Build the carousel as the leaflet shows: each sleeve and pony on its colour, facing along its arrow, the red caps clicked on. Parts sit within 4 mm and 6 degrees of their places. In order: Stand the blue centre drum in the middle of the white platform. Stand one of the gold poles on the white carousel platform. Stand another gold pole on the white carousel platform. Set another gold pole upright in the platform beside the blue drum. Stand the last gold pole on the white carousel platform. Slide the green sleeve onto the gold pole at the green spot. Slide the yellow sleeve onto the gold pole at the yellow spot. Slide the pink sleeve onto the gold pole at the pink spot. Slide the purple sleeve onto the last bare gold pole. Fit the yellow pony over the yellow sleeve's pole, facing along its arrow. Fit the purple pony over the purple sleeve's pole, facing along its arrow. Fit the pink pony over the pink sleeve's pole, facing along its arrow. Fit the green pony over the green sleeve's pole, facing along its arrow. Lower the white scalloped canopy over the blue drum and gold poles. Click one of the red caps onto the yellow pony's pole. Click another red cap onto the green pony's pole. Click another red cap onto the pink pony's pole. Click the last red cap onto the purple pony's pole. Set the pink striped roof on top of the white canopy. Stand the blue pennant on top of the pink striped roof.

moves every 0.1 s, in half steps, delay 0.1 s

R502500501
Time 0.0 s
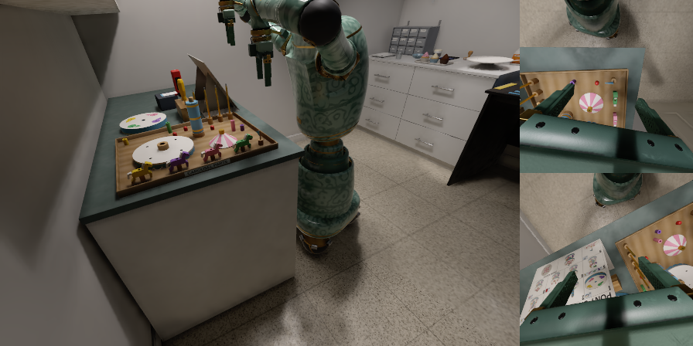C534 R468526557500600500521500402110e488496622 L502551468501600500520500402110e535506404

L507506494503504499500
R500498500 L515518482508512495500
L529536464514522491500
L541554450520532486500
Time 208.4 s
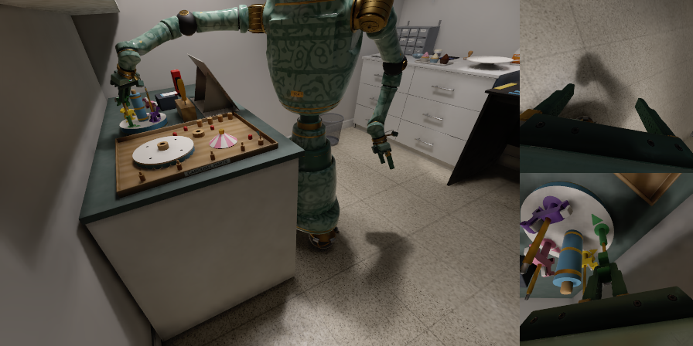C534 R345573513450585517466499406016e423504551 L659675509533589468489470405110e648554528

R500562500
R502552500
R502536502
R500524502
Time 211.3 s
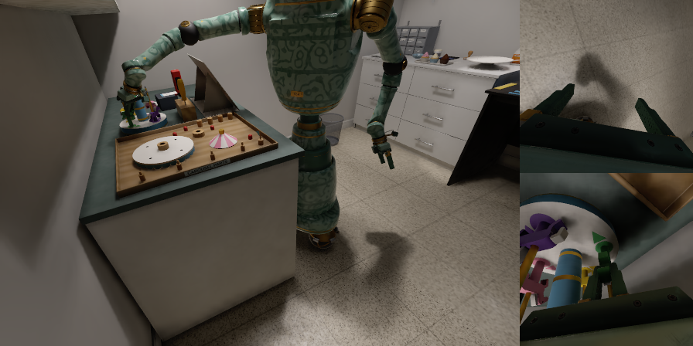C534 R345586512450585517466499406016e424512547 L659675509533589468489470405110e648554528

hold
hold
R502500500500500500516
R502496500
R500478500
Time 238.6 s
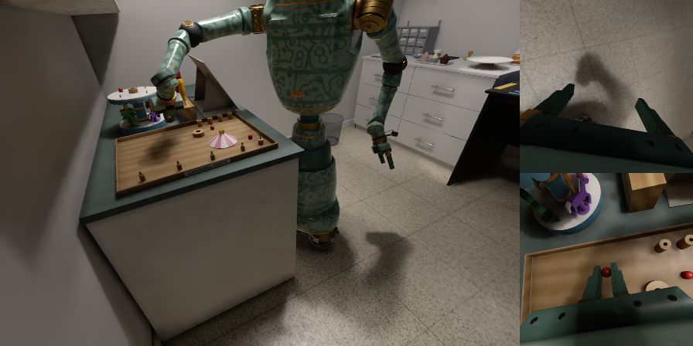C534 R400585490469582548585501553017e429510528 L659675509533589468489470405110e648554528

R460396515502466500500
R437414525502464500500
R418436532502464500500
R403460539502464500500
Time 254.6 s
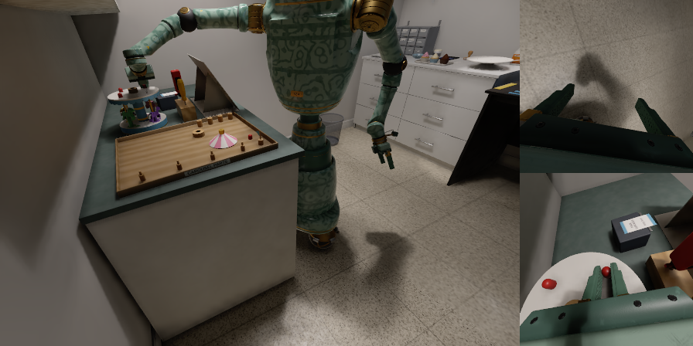C534 R355564551468566568590500543016e422500559 L659675509533589468489470405110e648554528

hold
hold
R500500500500500500518
R500496500
R500480500
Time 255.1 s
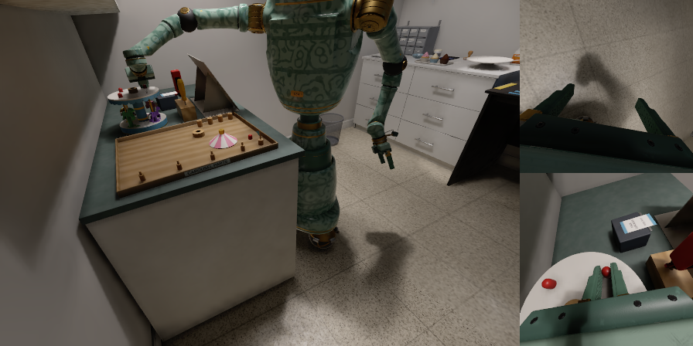C534 R355564551468566568590500543034e422500559 L659675509533589468489470405110e647554528

R502460500
R506444497498500500500
R515444492498498500500
R544462473498496498500
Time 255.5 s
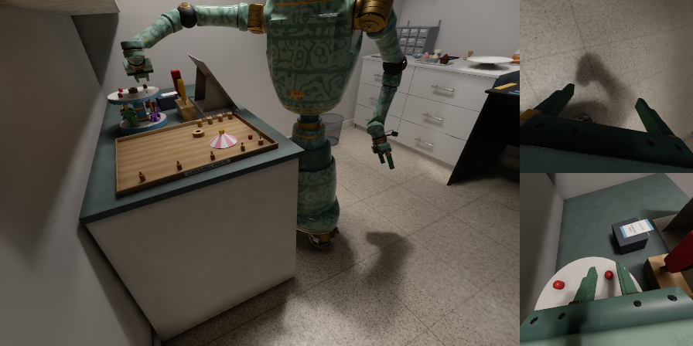C534 R356556550467566567590500543034e423496561 L659675509533589468489470405110e648554528

R576486453496492498500
R596508441494490497500
R600522438493488495500
R600532438491486493500
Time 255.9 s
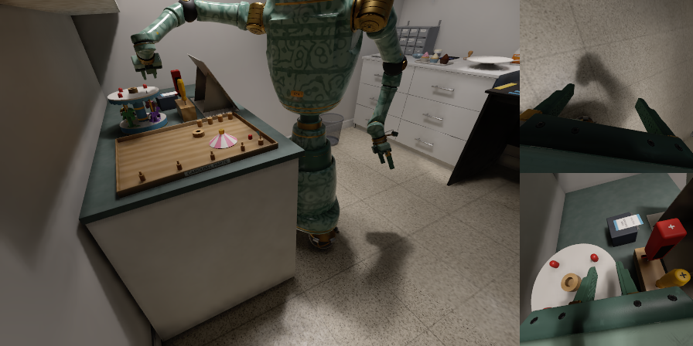C534 R372553541464569563587501549034e424490566 L659675509533589468489470405110e647554528

R598536437491484493500
R598538437491482493500e498504482
R600538436489482491500e499502478
R600538436489480489500
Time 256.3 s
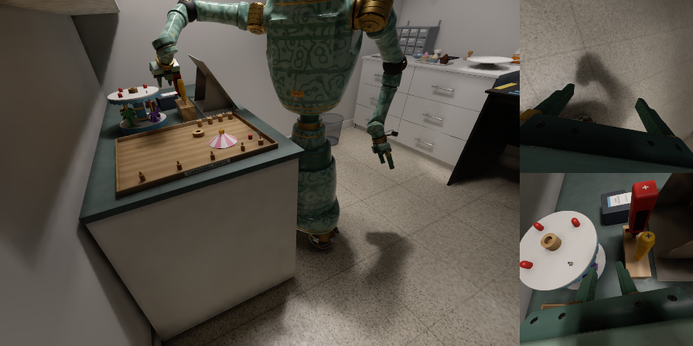C534 R392561528459574554580501560034e424490565 L659675509533589468489470405110e647554528

R600538438489480489500
R600538438489478489500
R600538436489478489500
R600538436489478489500
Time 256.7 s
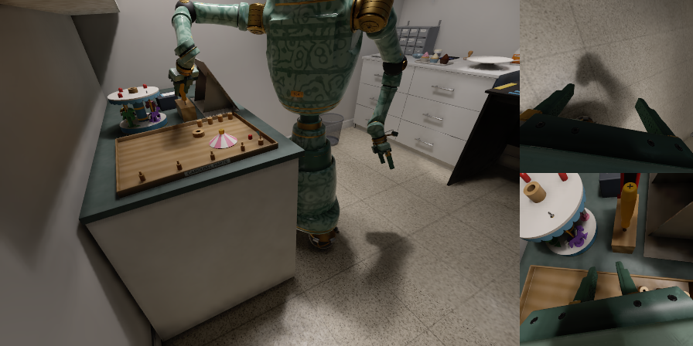C534 R415569513457581540569500572034e423493555 L659675509533589468489470405110e648554528

R603538434490478487500
R603538434490478487500
R602538436490478487500
R604538436492478487500
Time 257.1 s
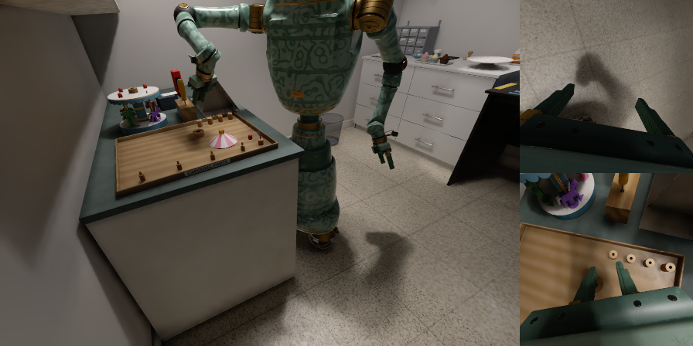C534 R433576502458586530558500581034e424497545 L659675509533589468489470405110e648554528

R604538438492480487500
R604538436493482487500
R604538436493482487500
R602536436493482489500
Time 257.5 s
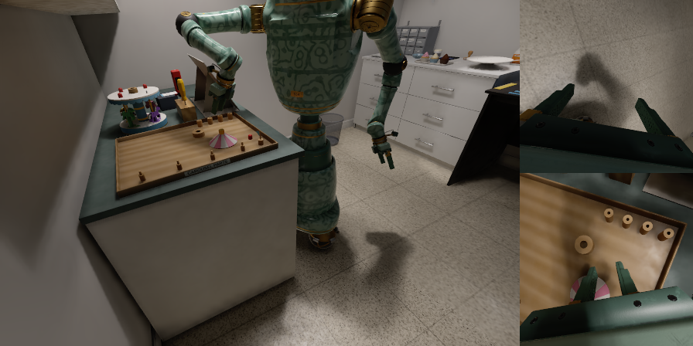C534 R454583489462590520546500589034e429504529 L659675509533589468489470405110e648554528

R602536438493484489500e550538423
R602536442495486489500e555536426
R597534443497490492500
R578528455499492494500
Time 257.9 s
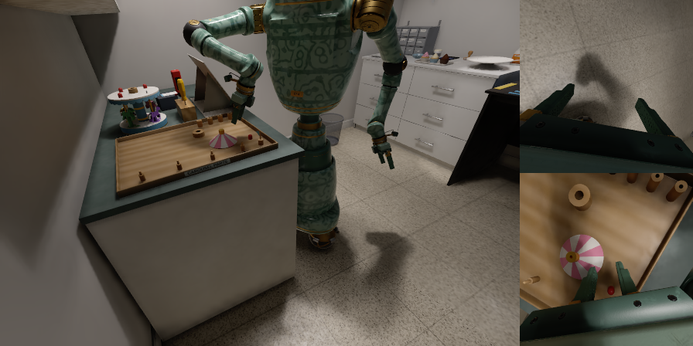C534 R475590477466593513536500593034e439512513 L659675509533589468489470405110e648554528

R554520468
R530510483498498496500
hold
hold
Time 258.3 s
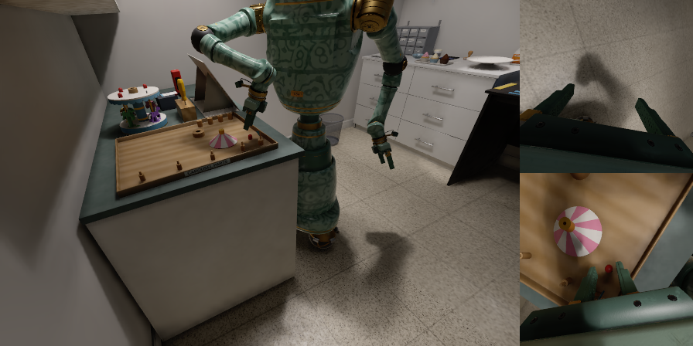C534 R485593471468594512534500594034e447517505 L659675509533589468489470405110e647554528

R502500500498500500500
hold
R500500500
hold
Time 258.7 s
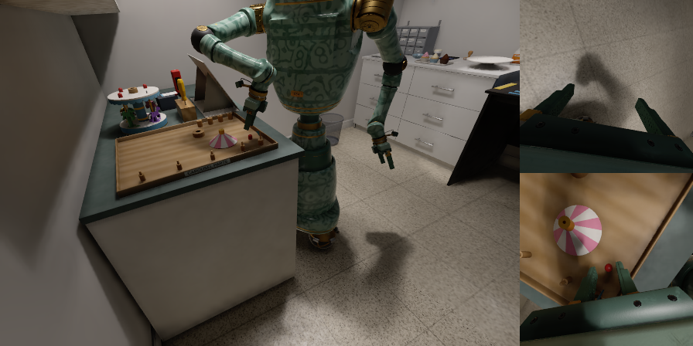C534 R485593471468594511534500594034e447517505 L659675509533589468489470405110e647554528

hold
R500500500
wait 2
R500524500500500500506
R502546500
R502556500
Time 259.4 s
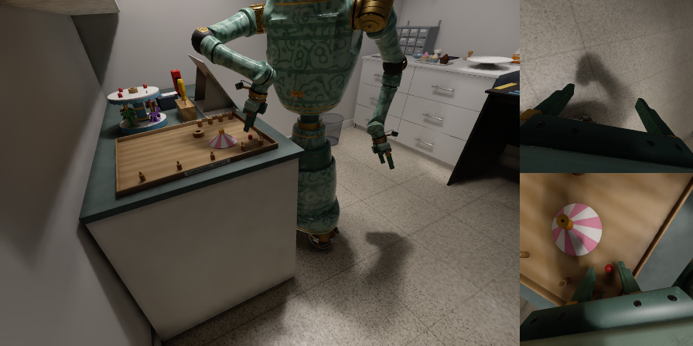C534 R485597471468594511534500594040e447518505 L659675509533589468489470405110e647554528

R500546500500498500500
R498528500
R500510500
hold
